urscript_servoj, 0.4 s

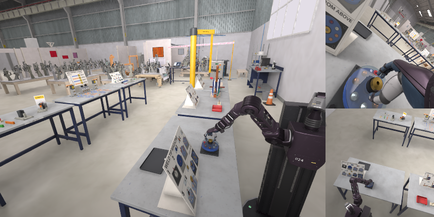R joints 148 25 85 131 -63 -33 -101, 81 -549 90, 0 0 -100, -5 -100 0, 46, tips 13 10 104, 20 68 105, 5 69 105, -8 34 55, -18 33 50. Torso joints 562. Base. Camera 1136 -352 743, -81 -47 -35, -49 87 -4
servoj([2.5759, 0.4399, 1.4782, 2.2883, -1.0946, -0.5743, -1.7638])
rq_move(110)
set_thumb([0.013, 0.010, 0.104])
set_index([0.020, 0.068, 0.105])
set_middle([0.005, 0.069, 0.105])
set_ring([-0.008, 0.034, 0.055])
set_little([-0.018, 0.033, 0.050])
set_torso([0.562])
set_base([0.000, 0.000, 0.0000])

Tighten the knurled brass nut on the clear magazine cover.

servoj([2.5767, 0.4389, 1.4789, 2.2876, -1.0966, -0.5713, -1.7615])
rq_move(180)
set_thumb([0.013, 0.022, 0.104])
set_index([0.020, 0.056, 0.105])
set_middle([0.005, 0.057, 0.105])
set_ring([-0.008, 0.034, 0.056])
set_little([-0.018, 0.033, 0.049])
